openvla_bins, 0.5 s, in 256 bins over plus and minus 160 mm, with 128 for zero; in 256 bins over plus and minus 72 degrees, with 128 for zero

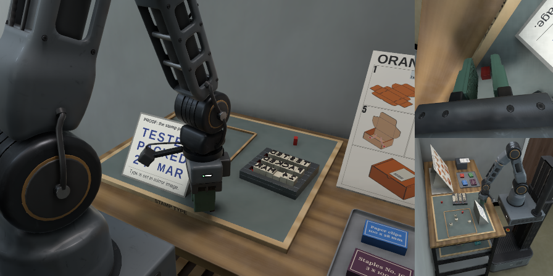R -8 117 691, 0 88 47, -16 -47 87, 22. Base. Camera 469, 0 -88 -47

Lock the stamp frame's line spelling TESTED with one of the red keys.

128 129 128 128 128 128 23 128 128 128
